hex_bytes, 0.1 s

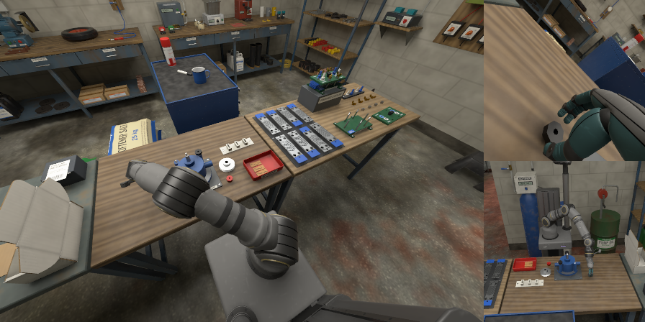R -391 627 411, 0 100 0, -33 0 94, 40, tips 12 13 104, 20 65 105, 5 66 105. Base. Camera 659, 0 78 63, 100 0 0

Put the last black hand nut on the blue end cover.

8038018108008008009EF80080D8008007F38008007F0800800800800
